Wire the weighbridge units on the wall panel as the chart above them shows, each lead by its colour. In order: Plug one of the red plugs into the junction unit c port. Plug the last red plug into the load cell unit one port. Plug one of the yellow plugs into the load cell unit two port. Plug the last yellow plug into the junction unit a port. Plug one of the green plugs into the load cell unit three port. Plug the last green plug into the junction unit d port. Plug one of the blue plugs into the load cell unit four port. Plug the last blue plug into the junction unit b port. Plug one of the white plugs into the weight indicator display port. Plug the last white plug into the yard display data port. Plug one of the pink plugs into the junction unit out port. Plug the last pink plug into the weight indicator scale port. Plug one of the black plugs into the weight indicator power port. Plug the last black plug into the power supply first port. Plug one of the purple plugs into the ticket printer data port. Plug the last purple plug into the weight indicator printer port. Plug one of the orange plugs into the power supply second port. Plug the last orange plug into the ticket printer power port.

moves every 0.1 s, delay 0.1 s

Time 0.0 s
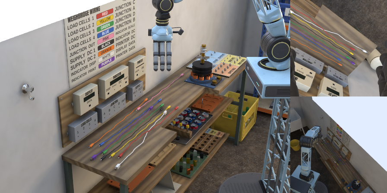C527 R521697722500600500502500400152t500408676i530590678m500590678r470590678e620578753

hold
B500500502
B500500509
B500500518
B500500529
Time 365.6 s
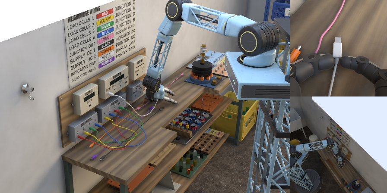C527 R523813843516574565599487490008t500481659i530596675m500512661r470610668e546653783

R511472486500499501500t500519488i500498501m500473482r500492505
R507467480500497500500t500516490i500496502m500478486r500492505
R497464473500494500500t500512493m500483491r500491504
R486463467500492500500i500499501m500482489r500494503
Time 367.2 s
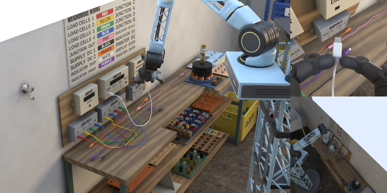C527 R501757791484574566593490535007t500481660i530594677m500512661r470594677e543597759

R473486454500489501500t500519487m500474481e491490479
R472492452500490500500t500518488m500475482r500499500e486495478
R471497451500490500500t500515490i500497501m500479486r500497501
R471500451500490501500t500511493i500496502m500484491r500496501
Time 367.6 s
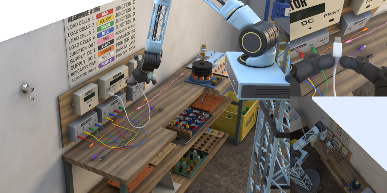C527 R489751772474573563587490548007t500481660i530594677m500512661r470594677e540592750

R472501451500490501500i500498501m500485491r500499500
R472500451500490501500i500501500r500501500
R471499451500489501500r500503499
R471500451499489501500
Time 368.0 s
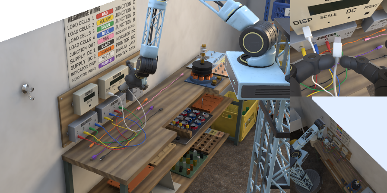C527 R478751752464573559580491560007t500481660i530592678m500512661r470593677e533593741

R471501452499489500500i500502499e486506480
R471502451500490500500e485508480
R472505451500490501500
R472508452500489501500
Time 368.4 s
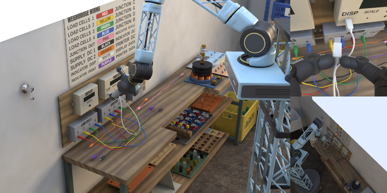C527 R466752732456573553570491571007t500481660i530594677m500512661r470594677e526596732

R472514456500489501500t500512493m500483490
R473519463500490501500t500511493m500485490
R472519478499493501500t500513492m500482489r500501500
R471515494499496501500t500514491m500480487
